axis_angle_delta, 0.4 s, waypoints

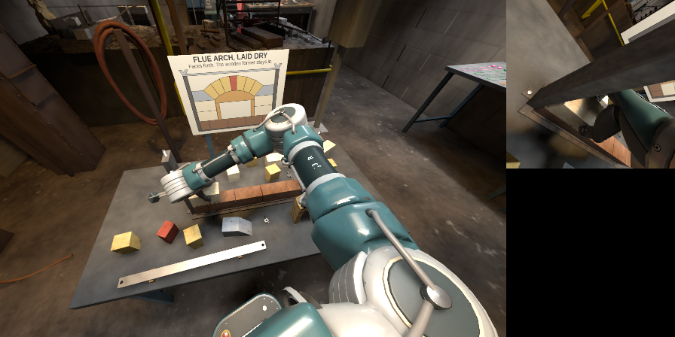R 535 -63 120, -9 -28 -95, 96 -29 -1, 51, tips 16 14 124, 23 80 125, 7 80 125, -10 43 56, -22 42 51. Base. Camera 124 -40 682, 58 -32 -75, -48 -88 0

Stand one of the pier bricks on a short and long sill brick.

position: 0.0 0.0 -0.2; rotation: 0.89 -0.39 0.24 0.1; gripper: 3.7; thumb: 0.1 0.0 0.0; index: 0.1 0.0 0.0; middle: 0.0 -0.1 0.0; ring: 0.0 0.0 0.0; little: 0.0 0.0 0.0
base: 0.0 0.0 0.0
